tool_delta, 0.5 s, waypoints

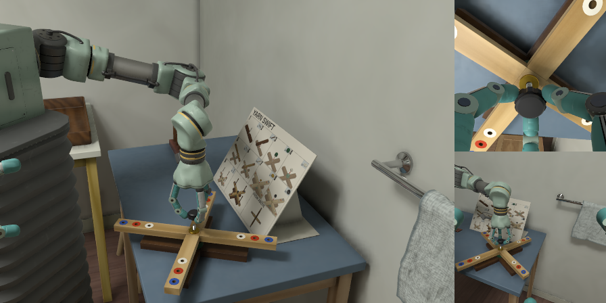R -324 309 558, 79 7 61, 54 39 -74, 142, tips 0 -82 147, 71 41 147, -71 41 147. L -69 585 907, 1 100 0, 55 0 83, 28, tips 0 22 146, 19 -11 146, -19 -10 146. Base. Camera 1477, 1 42 91, 100 -2 0

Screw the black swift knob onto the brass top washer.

R500500500 L501499520499500500485t500492497i492506497m508506496 B500500500
